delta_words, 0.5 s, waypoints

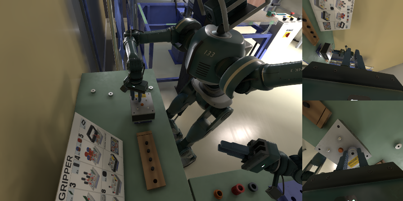R -51 599 567, 1 100 -1, -94 1 34, 28. L 238 427 215, -95 0 31, 0 -100 2, 13. Base. Camera 728, 3 73 68, 100 -4 0

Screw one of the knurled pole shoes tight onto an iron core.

R down 1 away 1 tipaway 1 cw 61 tipright 1 close 28 L right 0 B500500500
